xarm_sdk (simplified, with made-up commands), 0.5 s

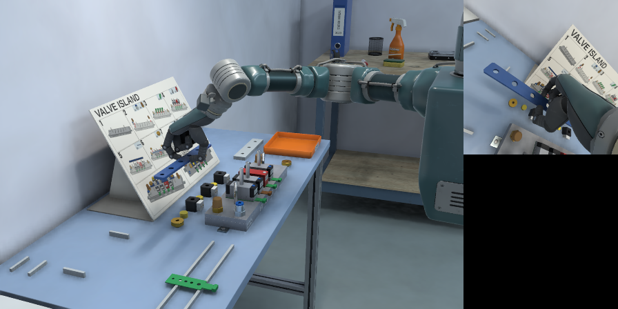R 628 -49 149, 0 1 -100, 100 10 0, 10, tips 17 30 106, 18 65 107, 7 45 63, -10 42 56, -22 42 51. Base. Camera 51 859 556, 42 -84 -34, -89 -45 -1
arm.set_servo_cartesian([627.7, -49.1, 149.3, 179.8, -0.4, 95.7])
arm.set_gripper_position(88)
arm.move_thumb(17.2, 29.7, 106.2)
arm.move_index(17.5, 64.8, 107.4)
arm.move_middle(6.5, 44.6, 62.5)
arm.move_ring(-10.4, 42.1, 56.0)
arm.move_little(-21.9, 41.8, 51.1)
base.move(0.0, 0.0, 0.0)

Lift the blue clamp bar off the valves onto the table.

arm.set_servo_cartesian([678.3, 68.6, 138.4, 179.3, 0.0, 95.7])
arm.set_gripper_position(0)
arm.move_thumb(18.3, 41.0, 101.6)
arm.move_index(19.6, 53.5, 102.4)
arm.move_ring(-10.6, 42.3, 55.6)
arm.move_little(-21.5, 41.8, 51.3)
base.move(0.0, -0.1, 0.0)
